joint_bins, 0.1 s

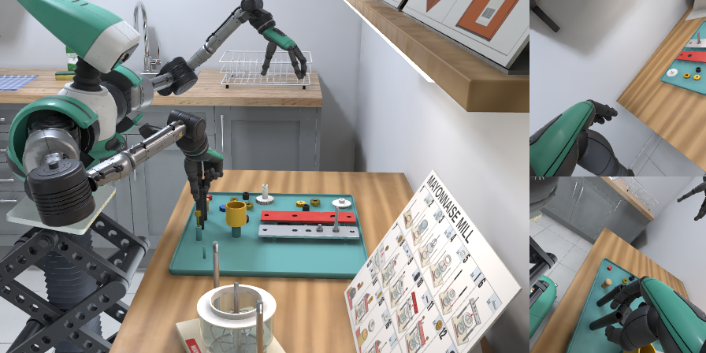R joints 97 72 -77 136 107 -61 -18, 349 -103 104, 0 1 -100, 17 99 1, 25, tips 15 27 125, 24 67 126, 6 67 125, -10 40 66, -21 40 59. L joints 96 66 -42 86 86 -97 -3, 529 395 293, 0 1 -100, -94 34 1, 96, tips 15 12 123, 21 -106 124, 4 -106 125, -13 -107 122, -28 -104 102. Torso joints 199. Base. Camera 575 -1439 640, -5 94 -35, 100 5 0

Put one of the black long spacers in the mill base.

128 128 128 128 128 128 128 62 128 131 128 128 126 128 128 127 128 128 128 128 128 128 128 128 128 128 128 128 128 128 255 128 128 128 128 128 128 128 128 128 128 128 128 128 128 128 128 128 128 128
